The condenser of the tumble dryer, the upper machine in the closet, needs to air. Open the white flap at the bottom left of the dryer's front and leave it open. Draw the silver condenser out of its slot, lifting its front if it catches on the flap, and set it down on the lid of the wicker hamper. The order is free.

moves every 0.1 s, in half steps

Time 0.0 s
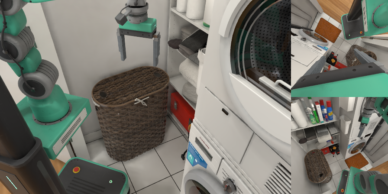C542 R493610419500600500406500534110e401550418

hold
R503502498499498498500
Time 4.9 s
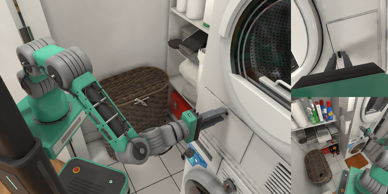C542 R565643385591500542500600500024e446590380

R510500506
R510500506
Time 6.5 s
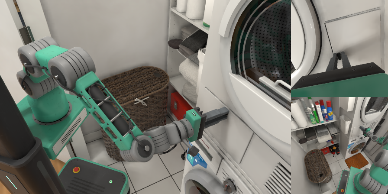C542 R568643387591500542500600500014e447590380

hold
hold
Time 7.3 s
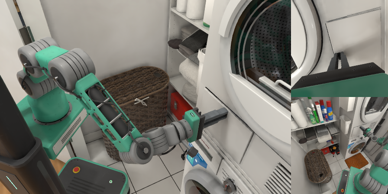C542 R567643386591498542502600501011e447591380

R472506488
R475506489500500500530
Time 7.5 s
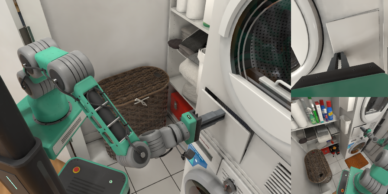C542 R564643385591495542504600502012e446592378

R483506494
R492504498
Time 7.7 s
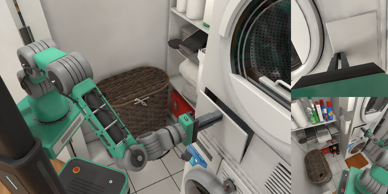C542 R563643384591494542505600502012e446593378

hold
hold
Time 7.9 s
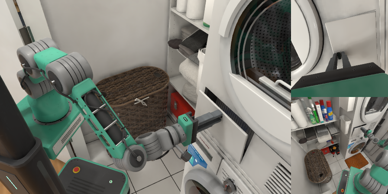C542 R562644384591495542505600502018e446593378

hold
hold
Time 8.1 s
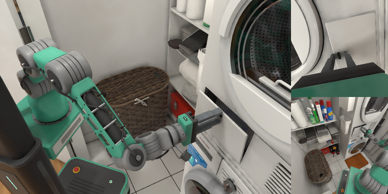C542 R562644384591496542504600502036e445592378

R500500500500500500500
R499498498500500500506
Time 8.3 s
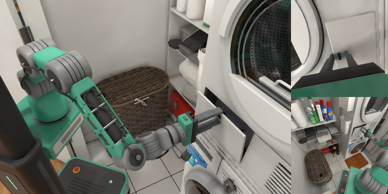C542 R562644384591496542504600502042e445592378

R486494492497502506500
R470492485493504516508
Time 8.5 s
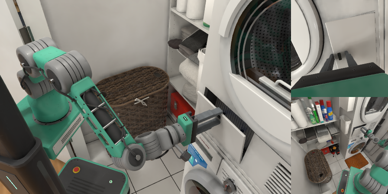C542 R562644384591496542503600502042e444590378

R453500479488506523500
R445518474488508528500
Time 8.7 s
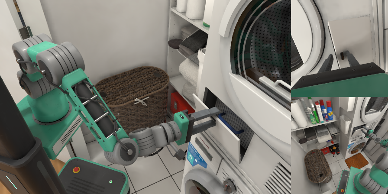C542 R557643381592506540495600498050e440584380

R444536472489508529500
R445548474489508529500
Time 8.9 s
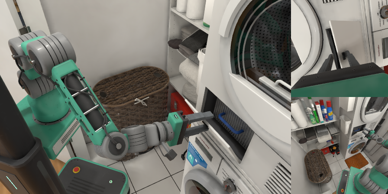C542 R551646378592516536485599494050e435578382

R451556475488510528500
R455562478488510528500
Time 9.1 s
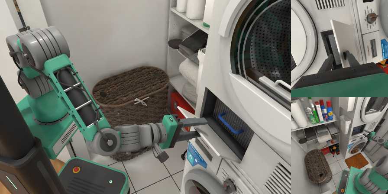C542 R546652376591526532475597491050e431575384

R460566479490508527500
R464566482492508526500
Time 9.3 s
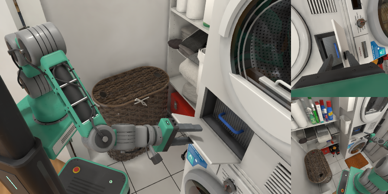C542 R542659374589535529466594489050e430573385

R470560485494508522500
R479550492496506516500
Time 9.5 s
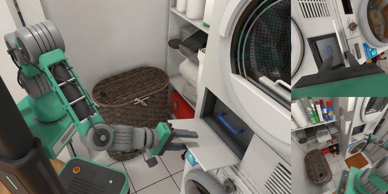C542 R539665372587543525459590488050e429572386

R484544493496504514500
R489542493497502511500
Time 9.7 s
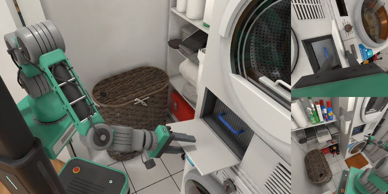C542 R537670371585547523455588487050e429573386

R491540496498502508500
R491540496
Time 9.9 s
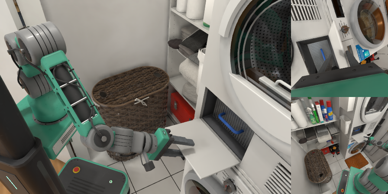C542 R536674371584550522452587487050e430574385

R494532497
R496524498
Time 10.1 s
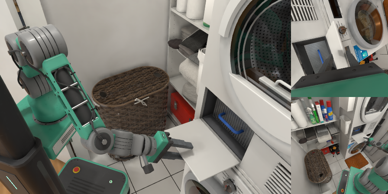C542 R535678371583550522451586487050e431575384

R499514498
hold
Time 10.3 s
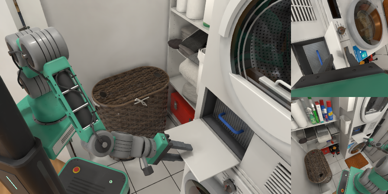C542 R535679370584550522451586487050e431576383

hold
R488496495
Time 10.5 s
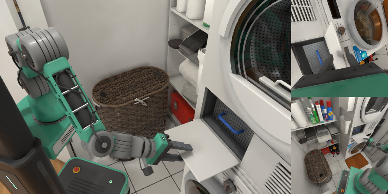C542 R535679370584550522451586487050e431577383

R479490492
R470476488
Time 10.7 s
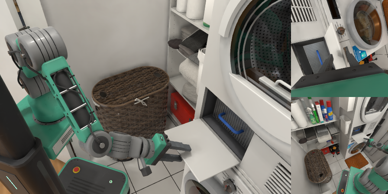C542 R533678369584550522451586487050e430576383

R474464487
R491452496501498497500
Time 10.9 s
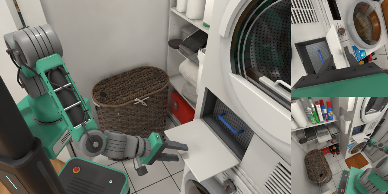C542 R530675368584550522451586487050e427573384

R517444509501496497497
R551454528502492496500
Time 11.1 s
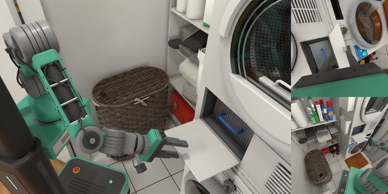C542 R531670369584549523453587487050e426571386

R580470541503490494500
R596484548504488491497
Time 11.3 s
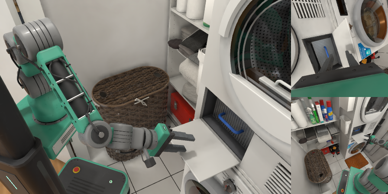C542 R539666373584548527454588486047e429572387

R601484550503488489495
R600482553505488488500
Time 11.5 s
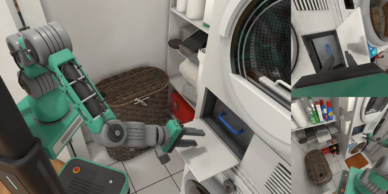C542 R549665378584545531458590485042e435575386

R598484552505488488500
R584486544503490489500
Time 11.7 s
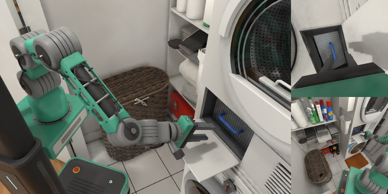C542 R556663382584542534461591485042e441579386

R564488534502492492500
R537492520
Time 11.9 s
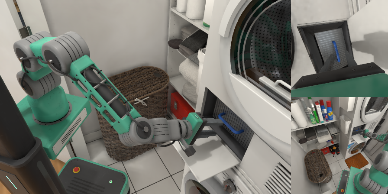C542 R566662387584538538465592484042e445582386

R513498506501498497497
R500500500499500498497
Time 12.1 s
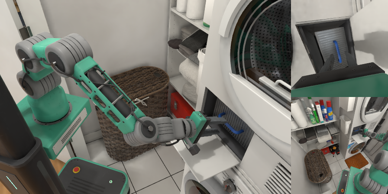C542 R568661388584538539466593484042e446583386

hold
R500500500500500500500
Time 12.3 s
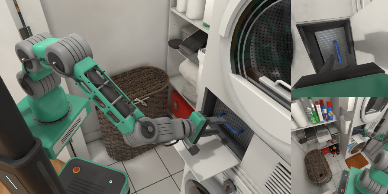C542 R567662387584537539466593484038e446583386

hold
hold
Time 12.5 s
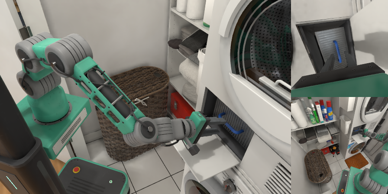C542 R567662387584537539466593484039e446583386

R510502506500500500495
R520506511500500500489
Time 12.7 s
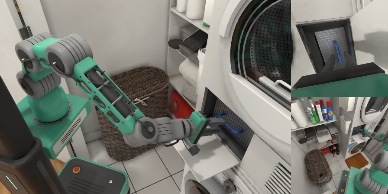C542 R568662387584537539466593484034e446583386

R531510517
R534510515
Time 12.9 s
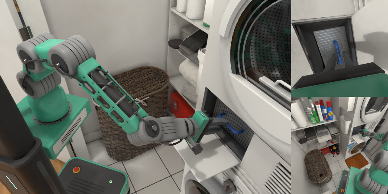C542 R570662389584537539466593484028e448585387

R531510514
R528510512
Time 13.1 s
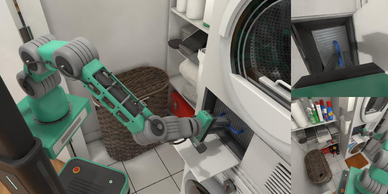C542 R574664391584538539466593484028e450587387

R522510510
R518508510
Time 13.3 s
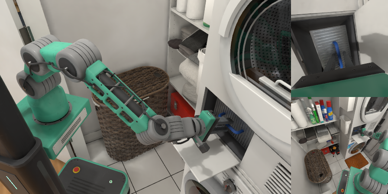C542 R576664392584538539466593484028e452588387

R510504506
hold
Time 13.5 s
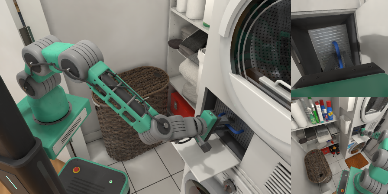C542 R578665393584538539466593484028e453589388

hold
R500500500500500500472
hold
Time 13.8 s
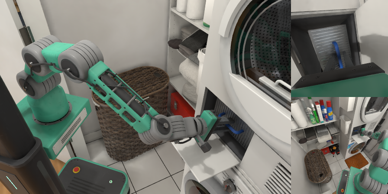C542 R578665393584537539466593484028e453589388

hold
hold
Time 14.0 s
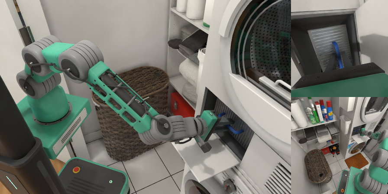C542 R578665393584537539466593484018e453589388

hold
hold
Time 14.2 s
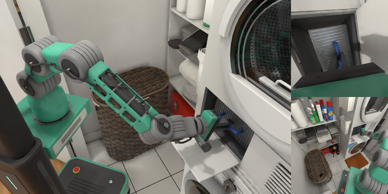C542 R578665393584537539466593484011e453589388

hold
hold
R491496496499500503500
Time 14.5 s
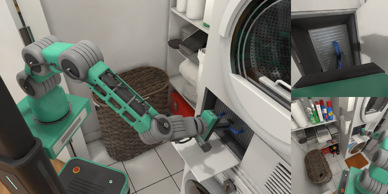C542 R578665393584537539466593484011e453589388

R482490492499500505500
R471480487499500505500
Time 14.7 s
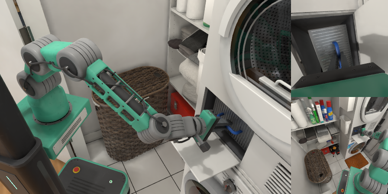C542 R576665392583540539464592483011e451588388

R467472482497500506500
R457476479495500512500
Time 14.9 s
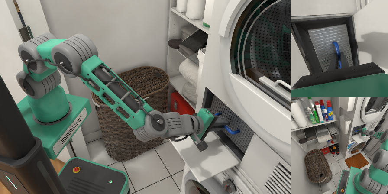C542 R573662390582543538462590482011e449584388

R446482476492500518500
R437492472487502526500
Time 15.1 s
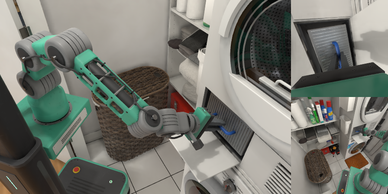C542 R567661387579549537456587479011e445580389

R433498469486500531500
R439502471485500534500
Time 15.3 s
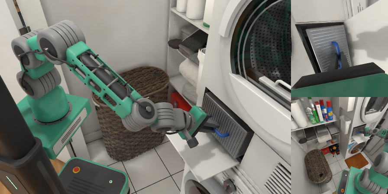C542 R560661384573559533447581474011e441575390

R444504472485500534500
R445506474485500537500
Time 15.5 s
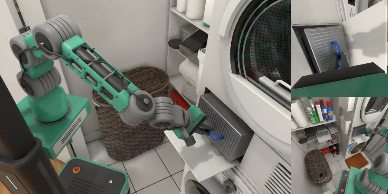C542 R555662382566569530438572470011e439572392

R446504476485500537500
R446504476485502537500
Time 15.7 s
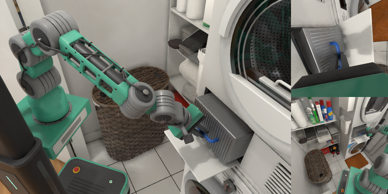C542 R550663379557578526429562466011e437570394

R446504476485502537500
R446504476485500534500
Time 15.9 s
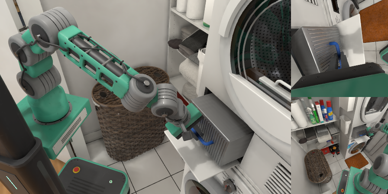C542 R544663377547586521422551464011e436568395

R445502474485500534500
R448502475485500534500
